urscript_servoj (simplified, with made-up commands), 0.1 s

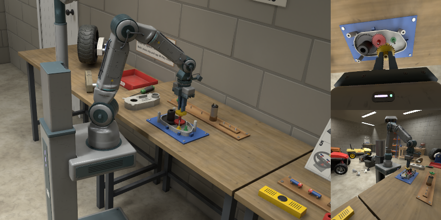R joints 36 7 30 120 -4 54 -13, 437 -50 122, -1 1 -100, 16 -99 -1, 13. Torso joints 448. Base. Camera -498 -1463 888, 47 78 -42, 87 -48 7
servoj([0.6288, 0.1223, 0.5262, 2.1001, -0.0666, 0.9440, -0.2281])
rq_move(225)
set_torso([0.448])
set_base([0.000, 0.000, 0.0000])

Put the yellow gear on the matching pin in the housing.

servoj([0.6371, 0.1106, 0.5198, 2.1131, -0.0607, 0.9446, -0.2450])
rq_move(255)
set_base([0.000, 0.000, 0.0003])
